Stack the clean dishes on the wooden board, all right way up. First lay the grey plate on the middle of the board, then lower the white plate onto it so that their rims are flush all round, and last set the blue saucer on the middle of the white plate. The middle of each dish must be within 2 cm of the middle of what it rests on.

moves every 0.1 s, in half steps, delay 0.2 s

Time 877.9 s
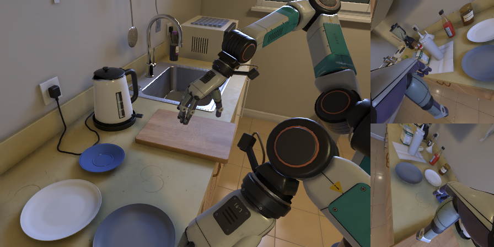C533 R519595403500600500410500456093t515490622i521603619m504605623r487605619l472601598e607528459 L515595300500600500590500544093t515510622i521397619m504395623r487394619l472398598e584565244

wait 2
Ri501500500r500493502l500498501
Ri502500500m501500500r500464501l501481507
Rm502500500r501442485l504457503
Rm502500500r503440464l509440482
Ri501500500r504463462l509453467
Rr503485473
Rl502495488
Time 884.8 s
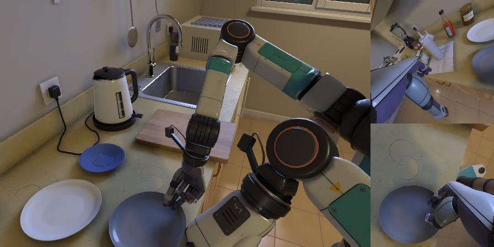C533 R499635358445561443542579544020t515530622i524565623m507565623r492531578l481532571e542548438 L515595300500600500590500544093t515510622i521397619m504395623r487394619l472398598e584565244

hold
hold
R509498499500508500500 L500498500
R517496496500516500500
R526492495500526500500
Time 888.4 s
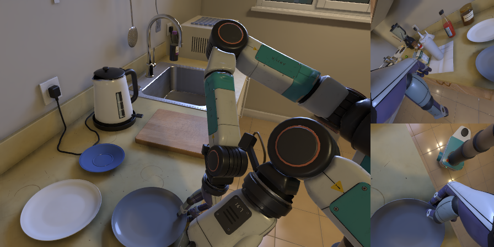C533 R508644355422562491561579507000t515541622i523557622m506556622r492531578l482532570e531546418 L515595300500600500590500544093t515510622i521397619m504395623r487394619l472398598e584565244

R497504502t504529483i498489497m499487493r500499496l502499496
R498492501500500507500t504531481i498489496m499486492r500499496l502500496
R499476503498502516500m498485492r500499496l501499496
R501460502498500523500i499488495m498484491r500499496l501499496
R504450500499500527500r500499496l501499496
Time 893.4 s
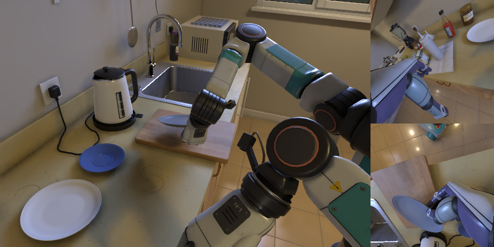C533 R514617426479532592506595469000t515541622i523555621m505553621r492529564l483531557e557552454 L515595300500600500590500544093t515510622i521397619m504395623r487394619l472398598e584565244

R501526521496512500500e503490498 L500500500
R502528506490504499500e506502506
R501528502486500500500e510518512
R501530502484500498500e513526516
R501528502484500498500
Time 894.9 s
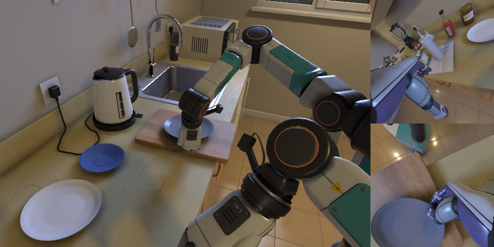C533 R514636431491558581506581442000t515543621i523556621m507556622r492529564l483531557e564556460 L515595300500600500590500544093t515510622i521397619m504395623r487394619l472398598e584565244

R502498499499500498500t500512494i499495498m499494497r500500499
Rt500500499i501500500m499500500r500500501l501500500
Rt500499500i500501500m500501500r499500500l499500500
Rr500500499l499500500
Rt500499500i500501500m501501500r500500499l501500500
R501500502i500501500l501500500
Rt500498500i500502500m500502499
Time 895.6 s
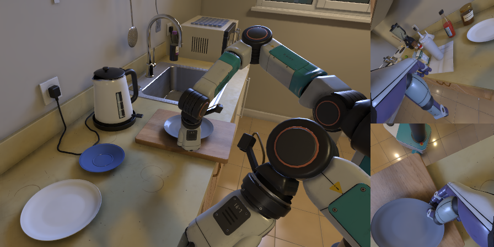C533 R514636431492559580506581441002t515541621i523559622m508558622r492529564l482531557e564556460 L515595300500600500590500544093t515510622i521397619m504395623r487394619l472398598e584565244

Rt500498500i500502500
hold
hold
R501498494
R501498487i499499499
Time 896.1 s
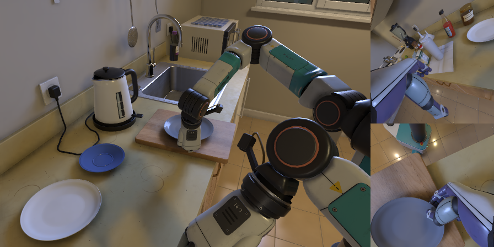C533 R514636431492559580506581441008t515539621i523562622m508561622r493529564l483531556e564556460 L515595300500600500590500544093t515510622i521397619m504395623r487394619l472398598e584565244

R502498482
R503500479i500499499m500498499
R504494476t500496501i501501501m499500501r500500503l500500502
R503482472t500495501i501503502m499501501r500499506l500500509
R503464472497500499500t500493501i500506502m499504501r499501509l500500507
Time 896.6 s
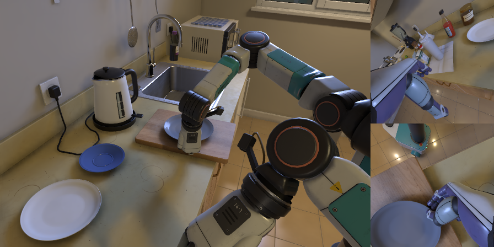C533 R514636426492559580506581441007t515538621i523561621m507560622r493529565l483531557e563562460 L515595300500600500590500544093t515510622i521397619m504395623r487394619l472398598e584565244

R505444478496500500500t500494500l500501509
R504438483497500499500i500502500m500503500r499501504
R502450489497500499500r500501503l500501505
R501472494i500499500r500501503
R501484497i500498500
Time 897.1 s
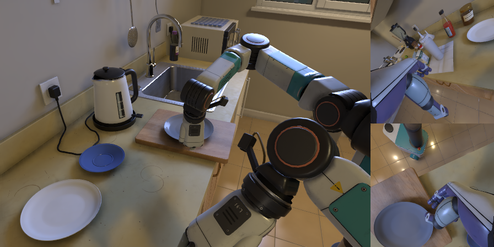C533 R515623421491561579507579439020t514531622i523566623m507564622r492530575l482531568e563561460 L515595300500600500590500544093t515510622i521397619m504395623r487394619l472398598e584565244

Rl500501502
hold
hold
hold
R491500489500490500500
R479502478500480500500
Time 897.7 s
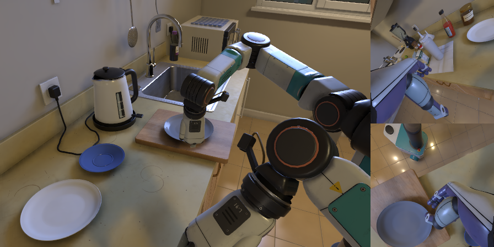C533 R515621420492561579507579439019t514531622i523564623m507564622r492531578l482532570e563561460 L515595300500600500590500544093t515510622i521397619m504395623r487394619l472398598e584565244

R467504471500472500500
R461504466500464500500
R459504460498462501500
R459504460498462501500
R459504462498462501500
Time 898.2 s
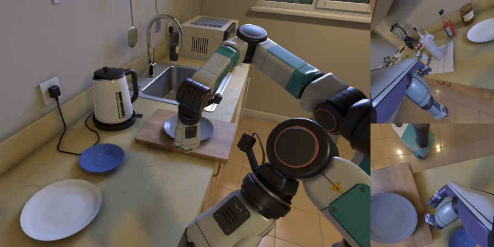C533 R505622411471561573523579443019t514531622i523564623m507564622r492531578l482532570e555551452 L515595300500600500590500544093t515510622i521397619m504395623r487394619l472398598e584565244

R459506462498460501500
R456506462500460500500
R456504462500462500500
R458504461498462501500
R459504462498462501500
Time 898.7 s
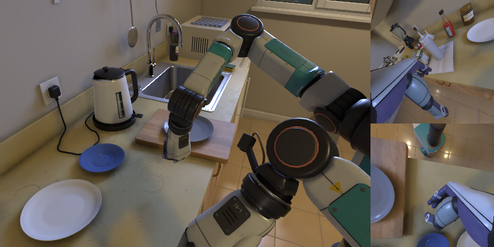C533 R493624400446561558542579456019t514531622i523564623m507564622r492531578l482532570e547545442 L515595300500600500590500544093t515510622i521397619m504395623r487394619l472398598e584565244

R458504465500462500500
R458506465500462500500
R458506465498462501500 L501498502
R457504466498460501500
R456504464500460500500
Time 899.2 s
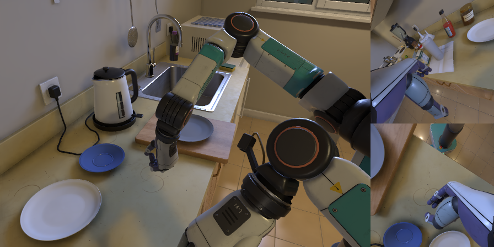C533 R480626389429561535555579473019t514531622i523564623m507564622r492531578l482532570e542543434 L515595300500600500590500544093t515510622i521397619m504395623r487394619l472398598e584565244

R456506464500462500500 L500500500
R454508463500462500500
R456510465500462500500
R456512464498462501500
R456516464498462501500
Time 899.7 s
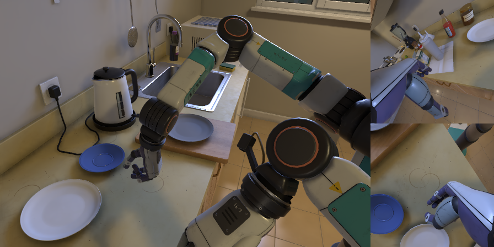C533 R467628378422562507562579495019t514531622i523564623m507564622r492531578l482532570e536545427 L515595300500600500590500544093t515510622i521397619m504395623r487394619l472398598e584565244

R455518467500462500500
R458518468500464500500
R469514475498472501500
R480508484499482503500
R490504492 L500498500
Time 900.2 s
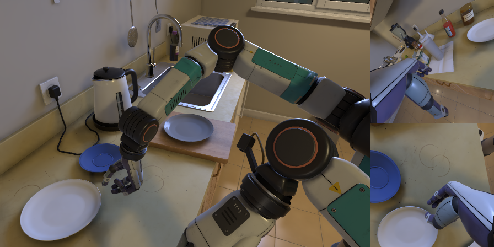C533 R456633368424562481560578515019t514531622i523564623m507564622r492531578l482532570e530551420 L515595300500600500590500544093t515510622i521397619m504395623r487394619l472398598e584565244

R496502498500496500500
L501498502
hold
hold
L502500499
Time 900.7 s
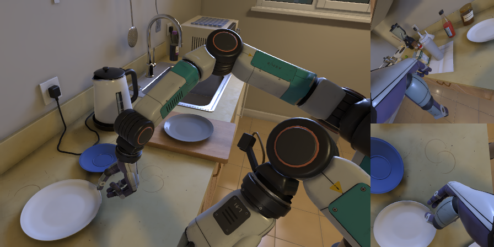C533 R454634367424562478559579517019t514531622i523564623m507564622r492531578l482532570e530552419 L515595300500600500590500544093t515510622i521397619m504395623r487394619l472398598e584565244

R501502497
R499518498
R494534499
R489542498
R483540496
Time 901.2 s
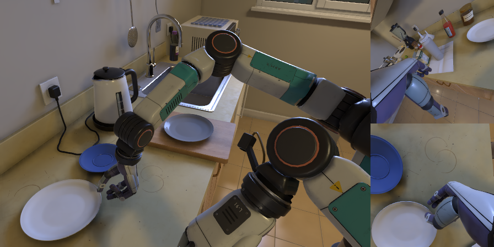C533 R454638366424562478559579517019t514531622i523564623m507564622r492531578l482532570e529553418 L515595300500600500590500544093t515510622i521397619m504395623r487394619l472398598e584565244

R478522495
R474508493t501501500i501500500m500500501
R470506494t501504501i501497500m500497501
R471506492m500497501
R482504495t500505500
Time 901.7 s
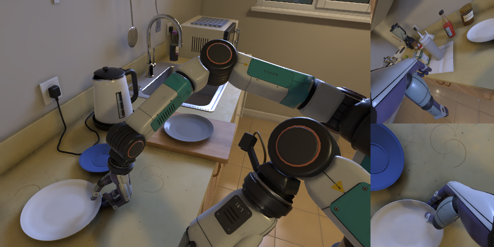C533 R448643365425562478560578517014t515532622i524561622m506561622r492531578l482532570e525558412 L515595300500600500590500544093t515510622i521397619m504395623r487394619l472398598e584565244

Rt500505500i500504501m500502501
Rt500505500i500505501m500503500
Rt500505500
Rt500505500
Ri500502500m500501500
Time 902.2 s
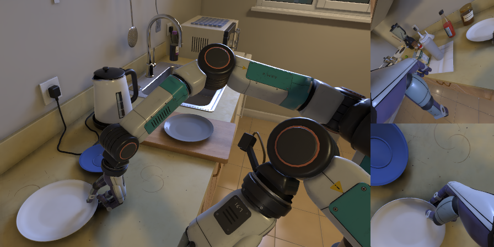C533 R445643364425562478559579517006t515539622i523560622m506560622r492531578l482532570e525559410 L515595300500600500590500544093t515510622i521397619m504395623r487394619l472398598e584565244

Rt500506497i500497499m500497499r500500499l501500500
Rt502515492i499492498m499492497r500499496l501499497
R498502501499500503500t503524486i498486496m499487494l501499496
R498498501498500511500t505528481i497484494m499484491r500499496l502499496e506484506
R501492502496500519500t505528482i497484494m499484491r500499496l502500496
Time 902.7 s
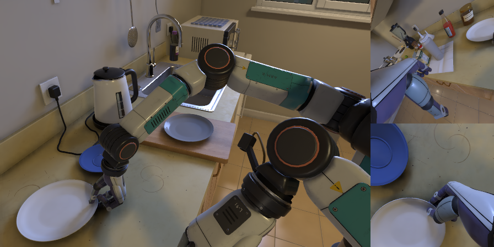C533 R445643364425562478559579517000t515545620i524558622m506558622r492530575l482531567e525559410 L515595300500600500590500544093t515510622i521397619m504395623r487394619l472398598e584565244

R501488502494500528500t505529482i497483494m498483491r500499496l502500496
R502484503490500533500r500499496l501499496
R504482502490500535500r500499496l500499496
R504482500490500535500t505531480i496485494r500499496
R504482500490500535500m500485492r500499496l500500498e511510536
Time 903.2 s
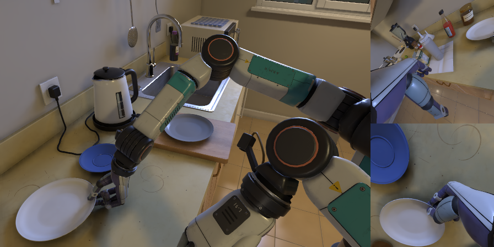C533 R445640364412539475537592511000t515544621i524555621m505556621r492529570l484530561e528553415 L515595300500600500590500544093t515510622i521397619m504395623r487394619l472398598e584565244

R503482501490500535500t506533479i497486495m500486493r500500496l500501498e512530547
R503474501490500533500e511530543
R503462501491500530500e513514535 L503498501
R502454499494500520500t505534478m500488494r500500497e511490517
R499456496e508468497
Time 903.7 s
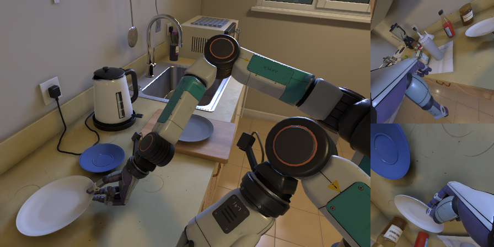C533 R446633365404509473509600502000t516542622i522555621m505555621r492528566l483531557e531556425 L515595300500600500590500544093t515510622i521397619m504395623r487394619l472398598e584565244

R498470497e504478495
Re502494499
R499498503499500503500
R500496500
R504496502
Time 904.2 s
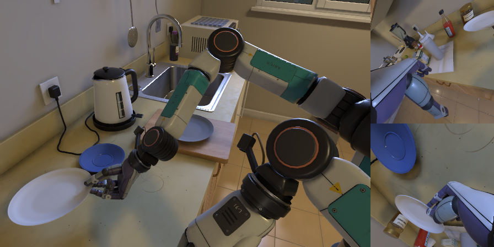C533 R445627364404506472506600502000t515542622i522555621m502554620r492528564l483531557e532552424 L515595300500600500590500544093t515510622i521397619m504395623r487394619l472398598e584565244

R504496502499500503500t504534479r499501498l501500500
hold
R501496502t504533479i499486495m503490495
R508494512499496503500t504532480i499487495
R516490525499494503500t503531481i498488496m502491496l500500501
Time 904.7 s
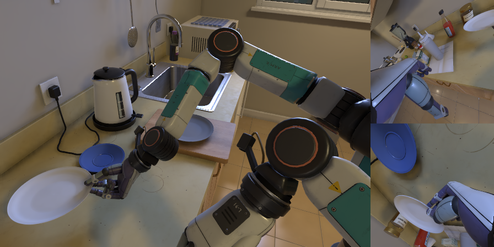C533 R446627364404506472506600502000t515542622i522555621m504555621r492529564l483531556e532552424 L515595300500600500590500544093t515510622i521397619m504395623r487394619l472398598e584565244

R529484548499488503500t502530482i497490496m500491496
R540478565499484503500i498490496
R548482574499482503500m499492496
R549488576499480503500t502529483e575508587
R547492572499480503500e573506572
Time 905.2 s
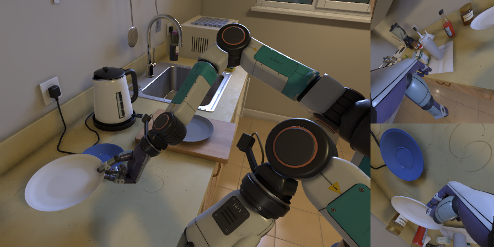C533 R454623378408505461505600502000t515542622i523555621m507556621r492529564l482531557e544551442 L515595300500600500590500544093t515510622i521397619m504395623r487394619l472398598e584565244

R545494569499480503500e564492551
R546498570501480502500e559474536 L502498499
R549498580501478502500e560462526
R556498590498478501500e561460520
R559498598498476501500e558462515
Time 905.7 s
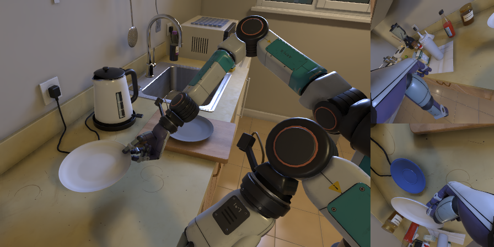C533 R467623397418505443504600503000t515542622i523555621m506556621r492529564l482531557e561545454 L515595300500600500590500544093t515510622i521397619m504395623r487394619l472398598e584565244

R559494602499476506500e551466512
R561494601499476503500e541474509
R558496596501476502500e533484507
R556498597501476502500e525490505
R556496597498476501500e519498507
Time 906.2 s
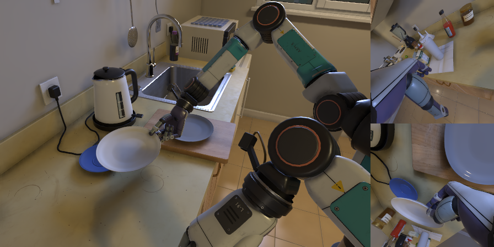C533 R484623422433505426503600504000t515542622i523555621m506556621r492529564l482531557e573537457 L515595300500600500590500544093t515510622i521397619m504395623r487394619l472398598e584565244

R559494598498474501500
R558496596499474503500
R557496594499476503500
R557496594498476501500
R558496593498474501500t504529483i498491497m500492498
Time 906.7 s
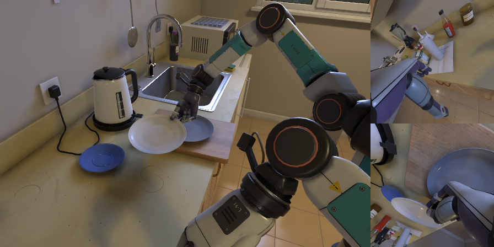C533 R500623448452505413502600505000t514542622i523555621m506556621r492529564l482531557e577539460 L515595300500600500590500544093t515510622i521397619m504395623r487394619l472398598e584565244

R558496593498474501500
R554498591498476501500e483550511
R549504583499480503500e480558513
R534518556501486502500
R519530529503492501500
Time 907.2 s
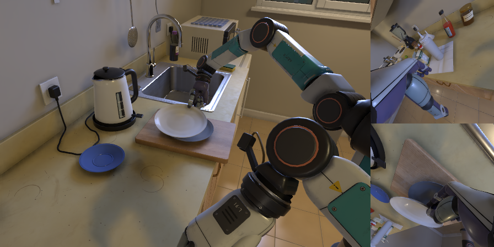C533 R515624472472506404501600506000t515542622i523555621m507556622r492529564l482531557e574552464 L515595300500600500590500544093t515510622i521397619m504395623r487394619l472398598e584565244

R509522511512496497500
R502508503523500495500
R500500500529500493500
R501498497532500491500
R501500497532500491500t504530481m499492496
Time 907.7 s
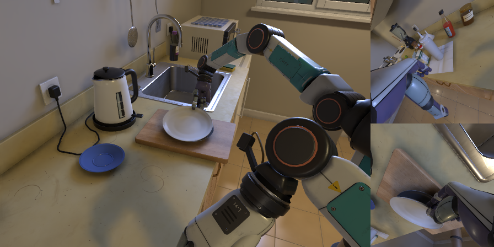C533 R518630476477522405504598522000t515542622i523555621m507556622r492529564l482531557e573550463 L515595300500600500590500544093t515510622i521397619m504395623r487394619l472398598e584565244

R501500497529500493500
R502498499523500495500
R500498500515502497500t504528483i498489496m499490496
R500498500508500497500
hold
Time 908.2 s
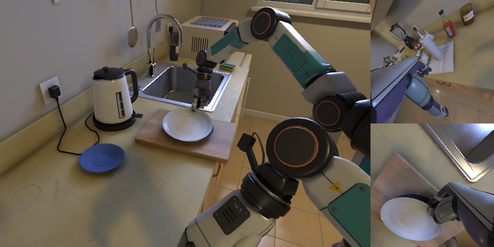C533 R517631476478545414510589544000t515544621i524557622m507557622r492529564l482531557e572539457 L515595300500600500590500544093t515510622i521397619m504395623r487394619l472398598e584565244

R502498499500500500500
hold
hold
Rt503526484i497487496m499489495
R500500500t502520489i498490497m499491496r500500499l501500500
Rt501507497i499497499m500497499
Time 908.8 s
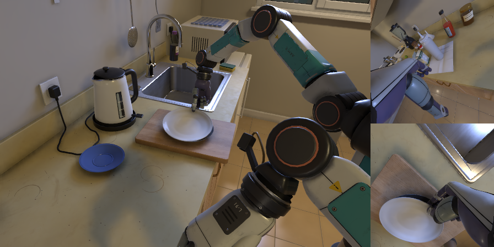C533 R518631476479547414511588545000t515545621i524557622m507558623r492529564l482531557e572538457 L515595300500600500590500544093t515510622i521397619m504395623r487394619l472398598e584565244

R500500500502500499500t500500499i500501500m500501500r499500500l500500501
R502498499t500500499r499500500l500500501
Rt500500499i500501500m500501500r500501500
Rt500499500i500501500m500501500r500500499
Rt500497500i500502500m500503499r500500499
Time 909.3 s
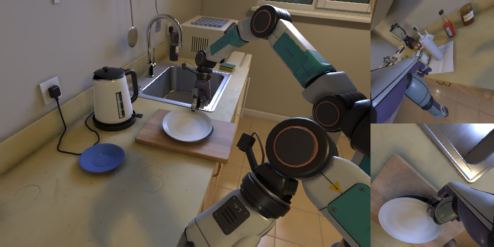C533 R518631476479548415511588546002t515543621i524559622m507560623r492529564l482531557e572538457 L515595300500600500590500544093t515510622i521397619m504395623r487394619l472398598e584565244

R500498500t500493501i500504501m500504500r500500503l500500504
R497498499t500493501i499504500m500504499r500499506
R499498498t500494501m499503500r500501509l500501509
R500500500l501500507
R503500508m499500500r500503507l500501508
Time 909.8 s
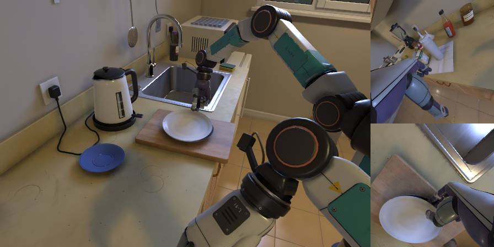C533 R518631476479547414511588546015t515535621i524566623m507566623r492528570l482531562e572538457 L515595300500600500590500544093t515510622i521397619m504395623r487394619l472398598e584565244

R505500516r500501503l500501502
R509498521i500498499m500499500r499501503l500501502
R510496522l500501503
R507486526502500499500m501498500
R507474526508500497500t500497500i500502500m501501500
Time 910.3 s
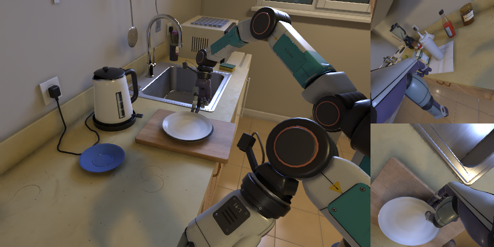C533 R519631480479547414511588546016t515534622i523564623m506565623r491531578l482532569e572540458 L515595300500600500590500544093t515510622i521397619m504395623r487394619l472398598e584565244

R508452523515500497500i500501500m500501500
R506434517520500494500m499500500
R503440512518500495500m500499500e495452467
R503460508512500497500
R500480504506500498500
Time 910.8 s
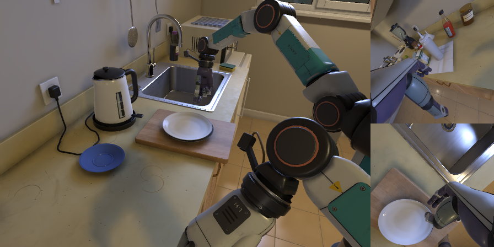C533 R520619486481559422514581557019t515531622i523565622m506565623r491531579l482532570e572531453 L515595300500600500590500544093t515510622i521397619m504395623r487394619l472398598e584565244

R499490503
R501496502
hold
hold
R485502484500506500500
R466506462500512500500
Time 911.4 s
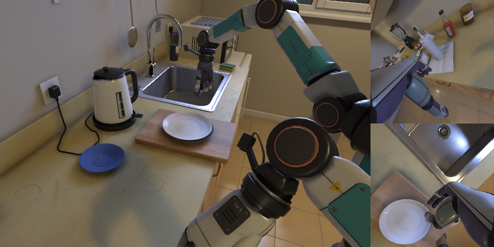C533 R520616487481561423514579559019t515531622i523565622m506565623r491531579l482532570e572529451 L515595300500600500590500544093t515510622i521397619m504395623r487394619l472398598e584565244

R449510443502518499500
R435512433500522500500e465482465
R429514427500524500500
R427514424500524500500
R427514424500524500500
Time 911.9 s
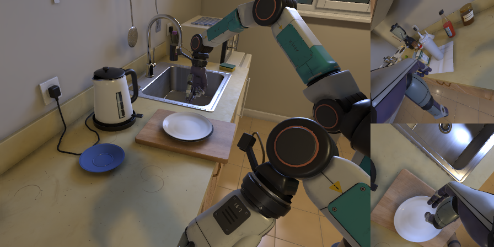C533 R507619474470561427523579557019t515531622i523565622m506565623r491531579l482532570e565525444 L515595300500600500590500544093t515510622i521397619m504395623r487394619l472398598e584565244

R427514424500524500500e457494456
R427514424500524500500e452498452
R427514424501524502500e453500449
R429514424501524502500
R430516426498524501500e463510462
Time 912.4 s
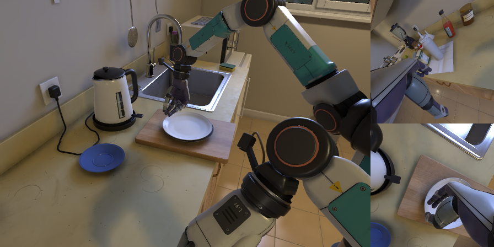C533 R486623453455562436536578550019t515531622i523565622m506565623r491531579l482532570e553524432 L515595300500600500590500544093t515510622i521397619m504395623r487394619l472398598e584565244

R432518428498524501500e470518479
R435522433500522500500e472524487
R438524438500520500500e471528488
R444526443500518500500e470530486
R457522456500514500500e475524483
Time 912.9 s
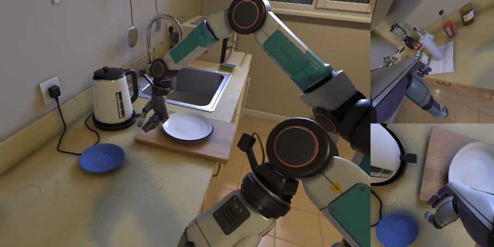C533 R467629433442562447546578541019t515531622i523565622m506565623r491531579l482532570e543530424 L515595300500600500590500544093t515510622i521397619m504395623r487394619l472398598e584565244

R473516470498510501500e483518489
R485506484499506503500e492510498
R494502494e500504504
Re500502504
hold
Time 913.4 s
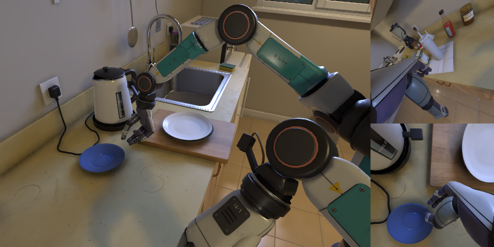C533 R457633424436561454550579536019t515531622i523565622m506565623r491531579l482532570e539534422 L515595300500600500590500544093t515510622i521397619m504395623r487394619l472398598e584565244

hold
R502500499 L500500500
R501500502 L498500501
hold
R501498502
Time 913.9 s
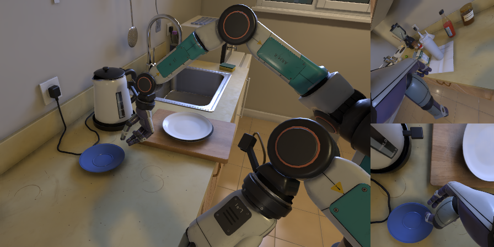C533 R457634424436561453549579536019t515531622i523565622m506565623r491531579l482532570e539534422 L515595300500600500590500544093t515510622i521397619m504395623r487394619l472398598e584565244

R499508498
R498526497
R494538494
R486540490
R481530486
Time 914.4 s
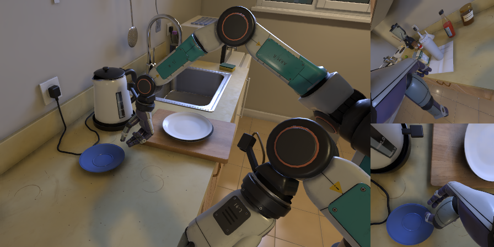C533 R457637423436561453550579536019t515531622i523565622m506565623r491531579l482532570e537538423 L515595300500600500590500544093t515510622i521397619m504395623r487394619l472398598e584565244

R477514484
R479502483t500503501i500501501m500498501
R478502481t500504501i500500501m500497501
R481502486t500505500i500498500m500496500
R491500494t500506500i501497500m500495500
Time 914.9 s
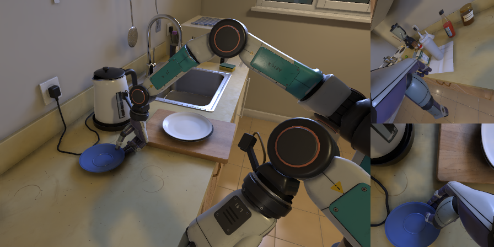C533 R452642419436562453550579537015t515532622i523562623m506562623r491531579l482532570e533543419 L515595300500600500590500544093t515510622i521397619m504395623r487394619l472398598e584565244

Rt500505500i501502501m500495500
Rt500505500m500500499
Rt500505500m500501500
Rt500502499i500499500m500497499
Rt501507496i499496499m499492498r500499497l501500499
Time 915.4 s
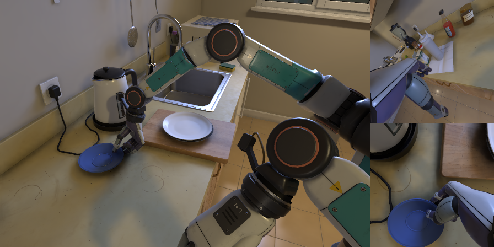C533 R450643418436561453549579536005t515540622i524561623m507559623r491531579l482532570e532544418 L515595300500600500590500544093t515510622i521397619m504395623r487394619l472398598e584565244

Rt502513493i499492498m499489496r501499496l501499496
Rt502518491i498491498m499489495r501499496l502499496
R502496499498500504500t502516492r500499496l502499496
R503492501492500510500t502517492i499493498m499489495r500499496l501500496
R502488503488500518500r500499496l501499496
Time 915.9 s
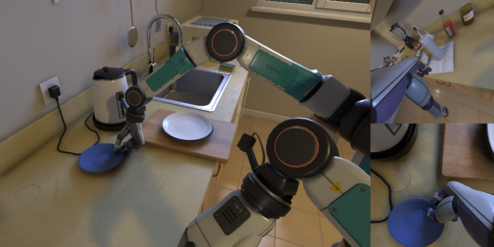C533 R450643418436561453549579536000t515544620i523557622m506556623r492530575l483531566e533544419 L515595300500600500590500544093t515510622i521397619m504395623r487394619l472398598e584565244

R503486505482500524500r500499496l501499496
R504484502478500529500r500499496l501500496
R502484499477500531500
R502482499479500530500r500499496l500500498
R503482501479500530500
